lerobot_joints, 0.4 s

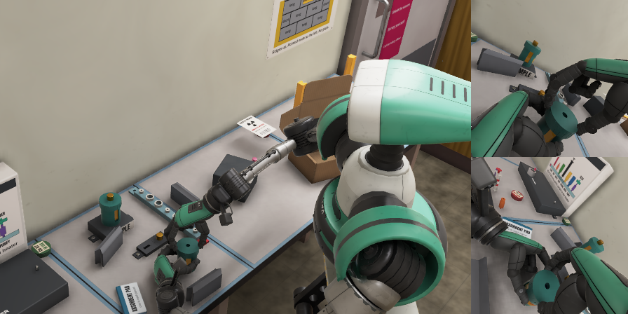R joints 20 53 -47 129 19 -75 59, 391 -151 80, 0 1 -100, 100 4 0, 48, tips 10 14 124, 25 76 125, 7 79 125, -10 43 56, -22 41 51. L joints 36 16 -67 65 131 -39 -22, 391 -150 39, -55 -78 -30, -82 58 0, 44, tips 15 -17 124, 24 -75 126, 7 -77 126, -10 -43 56, -22 -42 51. Torso joints 410. Base. Camera 345 1023 1220, -4 -81 -58, -100 -2 9
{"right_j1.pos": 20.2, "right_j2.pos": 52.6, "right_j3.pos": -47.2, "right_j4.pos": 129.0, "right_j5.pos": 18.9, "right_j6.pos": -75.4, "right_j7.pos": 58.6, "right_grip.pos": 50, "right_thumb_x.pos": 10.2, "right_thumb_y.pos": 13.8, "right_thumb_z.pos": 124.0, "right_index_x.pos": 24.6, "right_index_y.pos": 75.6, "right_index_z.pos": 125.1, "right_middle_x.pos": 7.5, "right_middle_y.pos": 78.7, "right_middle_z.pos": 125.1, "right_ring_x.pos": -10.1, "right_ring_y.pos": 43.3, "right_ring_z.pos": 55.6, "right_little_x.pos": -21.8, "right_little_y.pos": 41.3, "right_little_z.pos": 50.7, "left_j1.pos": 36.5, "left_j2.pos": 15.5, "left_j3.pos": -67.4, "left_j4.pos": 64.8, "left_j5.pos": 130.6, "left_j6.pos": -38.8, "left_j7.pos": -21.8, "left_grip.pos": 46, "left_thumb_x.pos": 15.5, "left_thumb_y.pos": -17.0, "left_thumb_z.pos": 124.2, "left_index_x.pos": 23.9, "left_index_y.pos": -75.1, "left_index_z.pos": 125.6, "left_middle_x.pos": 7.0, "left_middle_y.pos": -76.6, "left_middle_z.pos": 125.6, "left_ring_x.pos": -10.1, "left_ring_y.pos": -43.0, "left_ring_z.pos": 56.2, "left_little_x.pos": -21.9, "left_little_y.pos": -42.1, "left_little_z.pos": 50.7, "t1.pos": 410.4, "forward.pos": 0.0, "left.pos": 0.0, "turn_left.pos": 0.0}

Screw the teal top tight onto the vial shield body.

{"right_j1.pos": 20.1, "right_j2.pos": 52.6, "right_j3.pos": -47.1, "right_j4.pos": 129.0, "right_j5.pos": 18.2, "right_j6.pos": -76.1, "right_j7.pos": 59.2, "right_grip.pos": 35, "right_thumb_x.pos": 21.2, "right_thumb_y.pos": 59.8, "right_thumb_z.pos": 108.0, "right_index_x.pos": 21.9, "right_index_y.pos": 52.5, "right_index_z.pos": 119.2, "right_middle_x.pos": 5.7, "right_middle_y.pos": 56.0, "right_middle_z.pos": 117.8, "right_ring_x.pos": -10.2, "right_ring_y.pos": 43.6, "right_ring_z.pos": 55.4, "right_little_x.pos": -21.4, "right_little_y.pos": 41.3, "right_little_z.pos": 50.7, "left_j1.pos": 36.2, "left_j2.pos": 15.9, "left_j3.pos": -67.3, "left_j4.pos": 65.4, "left_j5.pos": 130.6, "left_j6.pos": -38.1, "left_j7.pos": -21.7, "left_grip.pos": 29, "left_thumb_x.pos": 21.4, "left_thumb_y.pos": -61.6, "left_thumb_z.pos": 107.3, "left_index_x.pos": 21.1, "left_index_y.pos": -49.2, "left_index_z.pos": 117.7, "left_middle_x.pos": 5.2, "left_middle_y.pos": -53.8, "left_middle_z.pos": 117.6, "left_ring_x.pos": -10.4, "left_ring_y.pos": -42.6, "left_ring_z.pos": 57.0, "left_little_x.pos": -21.5, "left_little_y.pos": -41.3, "left_little_z.pos": 51.0, "t1.pos": 410.5, "forward.pos": -0.2, "left.pos": -0.2, "turn_left.pos": 0.0}
